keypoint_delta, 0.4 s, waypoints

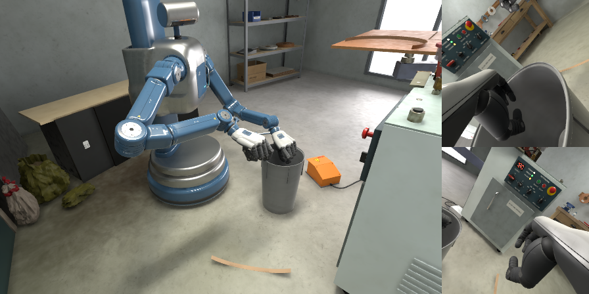R 160 679 985, 27 95 -17, 82 -32 -48, 13, tips 24 42 155, 25 92 157, 9 62 105, -14 57 94, -30 55 84. L 351 852 1212, 27 92 -28, -22 34 91, 11, tips 25 -43 155, 25 -90 157, 9 -62 105, -14 -58 91, -31 -56 83. Camera 1204, -3 51 86, 100 5 0

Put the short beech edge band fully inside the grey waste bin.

R500555501450505517470515520t500495500i499505500m500500500r500500499l500500500 L500420500501498496499502504t500500500i500501500m500500500r500500502l501500501
